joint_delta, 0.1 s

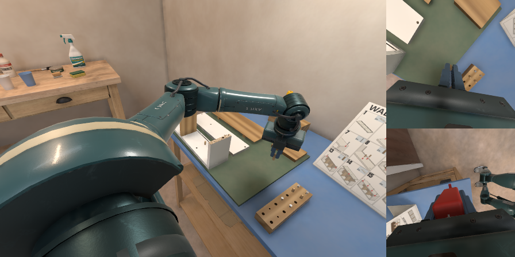R joints 80 58 -72 101 -93 100 -48, 463 -299 1012, 0 1 -100, -100 0 0, 42. L joints 81 47 -87 84 -106 81 64, 560 296 927, 18 9 -98, 43 -90 0, 6. Torso joints 413. Base. Head 58 36. Camera 77 74 1357, 43 69 -58, 84 -54 0

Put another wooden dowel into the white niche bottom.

R498501499501499497500490 L508542501460503512551494 T503
